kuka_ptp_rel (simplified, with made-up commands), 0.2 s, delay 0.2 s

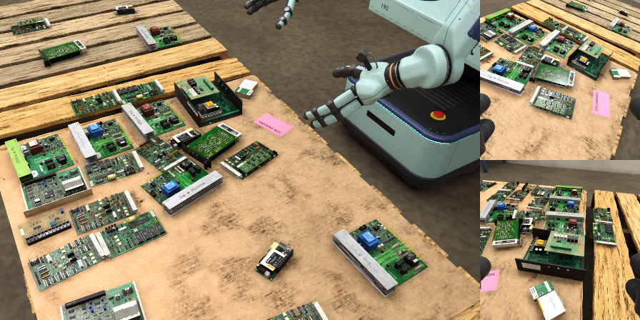R joints 59 40 -4 135 99 70 -125, 469 -471 276, 87 11 -48, 12 -99 -1, 151, tips 0 -87 177, 15 86 179, -15 86 179. L joints 5 45 -12 105 60 52 -53, 658 137 350, 33 -74 -59, -81 -54 21, 151, tips 0 88 177, 15 -86 178, -15 -86 178. Torso joints 117. Camera 1312 859 980, -36 -65 -67, -88 48 1

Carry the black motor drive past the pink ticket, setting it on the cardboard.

R: PTP_REL {A1 -3.99, A2 -3.48, A3 -1.53, A4 -3.98, A5 -6.17, A6 -8.77, A7 11.14}
R: GRIP(122.0)
R: SET_thumb({thumb_x 0.0, thumb_y 3.3, thumb_z -0.9})
R: SET_index({index_x 0.0, index_y -7.2, index_z -0.9})
R: SET_middle({middle_x 0.0, middle_y -7.2, middle_z -0.9})
L: PTP_REL {A1 -5.82, A2 2.13, A3 -1.39, A4 -2.44, A5 -2.66, A6 -4.27, A7 4.37}
L: GRIP(121.7)
L: SET_thumb({thumb_x 0.0, thumb_y -3.8, thumb_z 0.1})
L: SET_index({index_x 0.0, index_y 6.9, index_z 0.0})
L: SET_middle({middle_x 0.0, middle_y 6.9, middle_z 0.0})
